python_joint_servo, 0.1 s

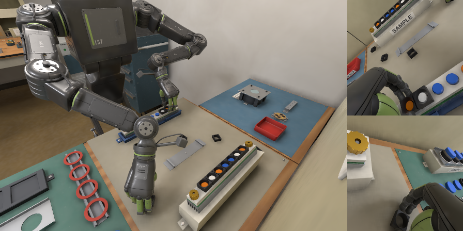R joints 72 14 -99 50 -135 71 -79, 647 -188 19, 1 1 -100, 67 -74 0, 34, tips 15 23 125, 24 71 125, 6 71 125, -10 40 66, -21 40 59. L joints 54 46 -95 134 14 -87 93, 350 126 58, 0 0 -100, -100 0 0, 24, tips 14 -26 124, 24 -65 125, 6 -66 125, -10 -43 56, -22 -42 51. Torso joints 466. Base. Camera 870 -289 520, -60 52 -61, 65 76 1
right.servo_j([1.262, 0.243, -1.736, 0.877, -2.349, 1.234, -1.376])
right.gripper.move(0.034)
right.move_thumb(0.015, 0.023, 0.125)
right.move_index(0.024, 0.071, 0.125)
right.move_middle(0.006, 0.071, 0.125)
right.move_ring(-0.010, 0.040, 0.066)
right.move_little(-0.021, 0.040, 0.059)
left.servo_j([0.947, 0.802, -1.650, 2.346, 0.238, -1.527, 1.617])
left.gripper.move(0.024)
left.move_thumb(0.014, -0.026, 0.124)
left.move_index(0.024, -0.065, 0.125)
left.move_middle(0.006, -0.066, 0.125)
left.move_ring(-0.010, -0.043, 0.056)
left.move_little(-0.022, -0.042, 0.051)
torso.move(0.466)
base.move(0.000, 0.000, 0.000)

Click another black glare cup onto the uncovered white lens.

right.servo_j([1.257, 0.233, -1.737, 0.859, -2.348, 1.228, -1.381])
right.gripper.move(0.011)
right.move_thumb(0.015, 0.033, 0.125)
right.move_index(0.024, 0.060, 0.125)
right.move_middle(0.006, 0.061, 0.125)
left.servo_j([0.926, 0.801, -1.656, 2.327, 0.212, -1.518, 1.630])
left.gripper.move(0.009)
left.move_thumb(0.018, -0.056, 0.114)
left.move_index(0.022, -0.050, 0.120)
left.move_middle(0.005, -0.052, 0.119)
left.move_ring(-0.010, -0.044, 0.056)
